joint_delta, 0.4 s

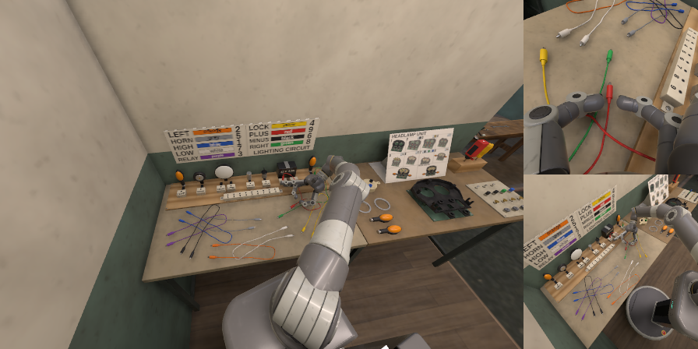R joints 58 87 28 42 -39 122 -108, 519 -321 43, -10 80 -59, 95 26 19, 16, tips 0 -21 158, 30 124 158, 0 18 160, -30 121 160. Torso joints 869. Base. Camera 14 123 891, 64 -29 -71, -41 -91 0

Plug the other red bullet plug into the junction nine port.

R500499501513507484509501t500500500i500501499m500500501r500504496 B500500500
